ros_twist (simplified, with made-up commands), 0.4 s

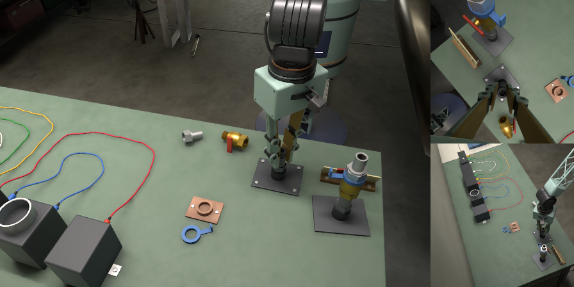R 845 -2 85, 0 0 -100, 71 -70 0, 25. Base. Camera 1398 53 680, -65 -26 -71, -32 95 -6

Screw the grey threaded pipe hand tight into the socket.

twist: {linear: {x: 0.000, y: -0.001, z: 0.000}, angular: {x: 0.00, y: 0.00, z: -1.36}}
gripper: {position: 0.036}
cmd_vel: {linear: {x: 0.000, y: 0.000}, angular: {z: 0.000}}
